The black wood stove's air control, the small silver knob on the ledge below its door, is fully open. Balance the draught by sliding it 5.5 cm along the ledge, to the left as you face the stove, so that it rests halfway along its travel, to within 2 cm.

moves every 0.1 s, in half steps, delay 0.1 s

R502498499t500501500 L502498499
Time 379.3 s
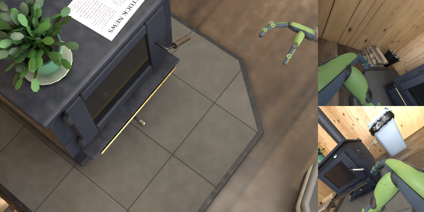C568 R590898465419531450445491583118t515472641i523610644m506610644e660793465 L524892275450534579581488557118t515527641i523390644m506390644e601788213

R495500496500502500500t500506502i500494500m500494500
R487502489499504498500t500511502i500488500m500488500
R467508476501508497500t500511504i500488500m500488500
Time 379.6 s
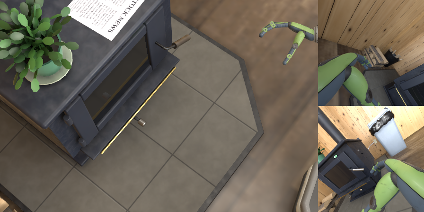C568 R590898465419531450445491583118t515474641i523609644m506609644e660793465 L524891275450534579581488557118t515527641i523390644m506390644e601788213

R447512462500512496500t500512501i500488500m500488500
R424520447500518493500t500510500i500488500m500488500
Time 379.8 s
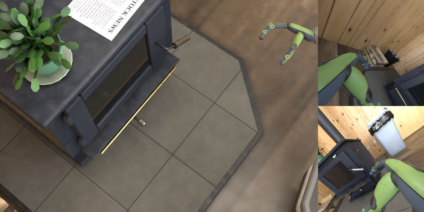C568 R587899464418532452447491584101t515483644i523598644m506599644e658794465 L524892275450534579581488557118t515527641i523390644m506390644e601788213

R407526434499522491500t500506498i500488500m500488500
R395530425498524489500t500505499i500488500m500488500
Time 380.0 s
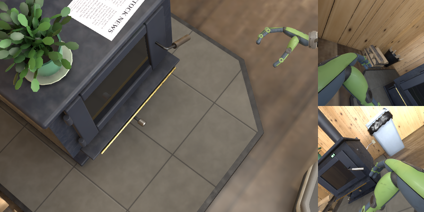C568 R581900460417533456451492587085t515491644i523591644m506591644e655795466 L524892275450534579581488557118t515527641i523390644m506390644e601788213

R387532420498526489500t500506501i500495500m500495500
R381534417499528487500i500495500m500495500
